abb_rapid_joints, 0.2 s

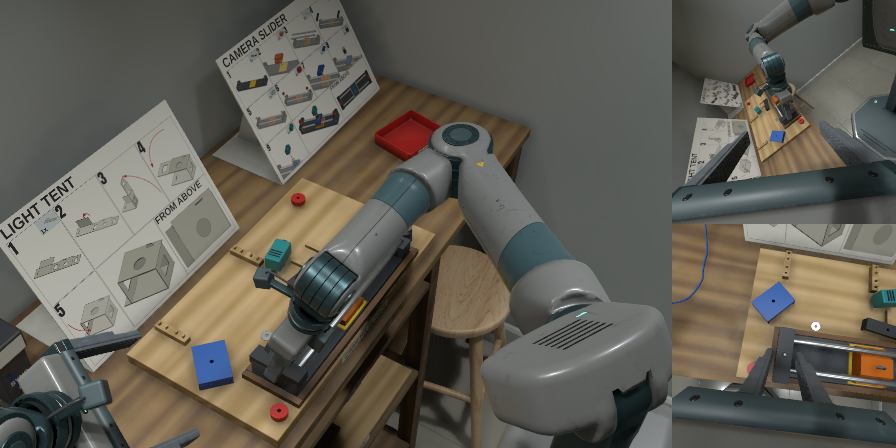R joints 84 54 -90 136 -116 89 89, 515 -250 882, 33 -4 -94, -12 -99 0, 42. L joints 72 28 -36 110 -74 89 -47, 528 17 1153, -8 -78 -62, -81 41 -41, 128. Torso joints 650. Base. Camera 92 439 1983, 31 -65 -70, -90 -43 0
T_ROB_R: MoveAbsJ [83.6,54.3,-89.6,136.0,-115.7,88.8,88.6], vmax, fine, tool0;
T_ROB_R: g_MoveTo 41.8;
T_ROB_L: MoveAbsJ [71.6,28.3,-35.5,110.0,-74.2,88.6,-47.5], vmax, fine, tool0;
T_ROB_L: g_MoveTo 128.0;
Set_torso [649.9];
Set_base [0.0,0.0,0.0];

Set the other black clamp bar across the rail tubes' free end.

T_ROB_R: MoveAbsJ [84.3,54.3,-89.1,136.5,-114.8,89.4,88.9], vmax, fine, tool0;
